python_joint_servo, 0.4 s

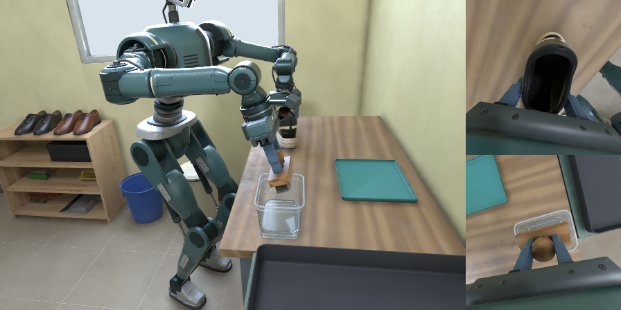R joints 91 59 -89 75 -90 74 1, 584 -397 166, 30 9 -95, 27 -96 -1, 37. L joints 71 34 -80 109 -105 95 17, 407 108 74, -1 1 -100, -83 -56 0, 70. Torso joints 374. Base. Camera 853 -1054 517, -46 78 -42, 87 48 -7
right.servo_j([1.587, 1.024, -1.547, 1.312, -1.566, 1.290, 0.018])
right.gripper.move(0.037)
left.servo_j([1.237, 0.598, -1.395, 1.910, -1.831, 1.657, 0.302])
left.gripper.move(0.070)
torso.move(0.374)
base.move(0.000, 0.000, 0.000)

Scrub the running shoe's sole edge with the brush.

right.servo_j([1.433, 1.001, -1.570, 1.272, -1.587, 1.129, -0.001])
right.gripper.move(0.000)
left.servo_j([1.237, 0.598, -1.395, 1.908, -1.828, 1.657, 0.300])
left.gripper.move(0.061)
